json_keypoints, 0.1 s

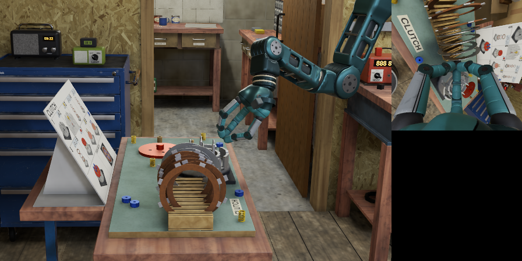R 522 237 181, 64 7 -77, 63 -61 47, 3, tips 0 -11 150, 7 4 148, -8 5 149. Base. Camera 581 1654 597, 1 -96 -27, -100 -2 2
{"arm": {"points": [445.6, 229.0, 273.7, 514.5, 244.1, 175.9, 529.2, 229.9, 186.8], "thumb": [0.0, -11.3, 149.8], "index": [7.4, 4.3, 148.5], "middle": [-8.4, 4.8, 148.9]}, "base": [0.0, 0.0, 0.000]}

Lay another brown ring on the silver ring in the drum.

{"arm": {"points": [467.0, 294.0, 294.1, 524.8, 311.8, 188.8, 543.0, 281.9, 200.2], "thumb": [0.0, -17.0, 152.9], "index": [14.3, 8.8, 152.5], "middle": [-14.2, 8.3, 152.6]}, "base": [-0.1, 0.0, 0.000]}
